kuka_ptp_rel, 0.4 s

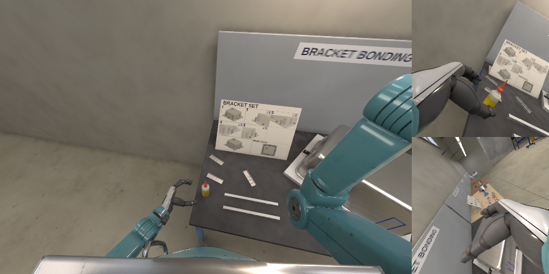R joints 35 3 3 144 -64 -107 93, 372 -446 1344, 83 -50 -24, -55 -81 -19, 96, tips 15 -12 123, 21 106 124, 4 106 125. L joints -13 19 -29 89 3 7 82, 358 70 874, 33 -87 -37, -94 -35 0, 75, tips 15 -2 125, 21 -92 125, 4 -92 125. Torso joints 456. Base. Head 1 48. Camera 107 2 1511, 67 2 -74, 3 -100 0

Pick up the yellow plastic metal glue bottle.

R: PTP_REL {A1 -0.02, A2 0.01, A3 0.08, A4 -0.16, A5 0.11, A6 0.08, A7 0.13}
L: PTP_REL {A1 2.25, A2 -2.63, A3 -0.75, A4 -4.04, A5 -0.47, A6 0.84, A7 -0.77}
L: GRIP(68.8)
L: SET_thumb({thumb_x -0.2, thumb_y -3.3, thumb_z 0.4})
L: SET_index({index_x 0.0, index_y 5.1, index_z 0.0})
L: SET_middle({middle_x 0.0, middle_y 4.5, middle_z 0.0})
